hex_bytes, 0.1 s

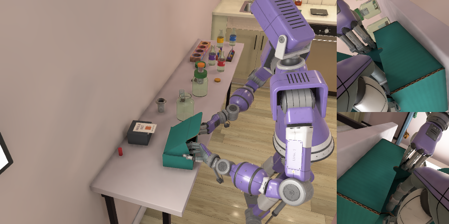R 114 922 1184, -96 19 19, -20 -2 -98, 9, tips 17 36 123, 21 60 125, 4 59 124, -12 59 121. L 59 935 1003, -97 18 18, -18 2 -98, 0, tips 16 -42 122, 21 -54 125, 5 -56 124, -12 -61 120. Base. Camera 1023, -1 57 82, 100 2 0

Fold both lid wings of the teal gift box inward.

7D582F7778248258AACEF7FC7F08018008008008008008008008008007F5806805800800800FFF800800800800800800800800800800800800800800800
